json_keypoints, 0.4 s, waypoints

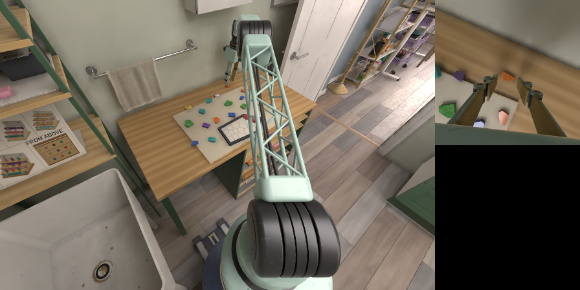R 951 -640 59, 12 4 -99, 23 -97 -2, 61. Base. Camera 41 164 784, 50 -38 -77, -60 -80 0
{"arm": {"points": [936.8, -644.9, 178.2, 941.6, -600.5, 59.8, 959.8, -678.9, 58.5]}, "base": [0.0, 0.0, 0.000]}

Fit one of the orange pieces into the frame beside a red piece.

{"arm": {"points": [941.6, -643.6, 152.8, 948.2, -600.6, 34.0, 967.6, -678.7, 34.1]}}
